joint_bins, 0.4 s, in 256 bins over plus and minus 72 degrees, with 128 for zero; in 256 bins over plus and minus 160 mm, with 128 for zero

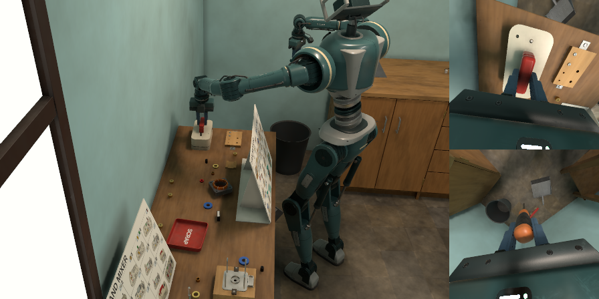R joints 78 53 -81 91 -97 90 27, 499 -301 229, -1 -1 -100, -17 98 -1, 30. L joints 70 52 -91 72 -96 70 -27, 517 371 101, 0 -1 -100, -75 -66 1, 23. Torso joints 474. Base. Camera -919 1682 1275, 58 -59 -56, -71 -71 2

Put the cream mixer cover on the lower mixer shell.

128 128 128 128 128 128 128 0 128 127 126 127 129 126 127 31 128 128 128 128
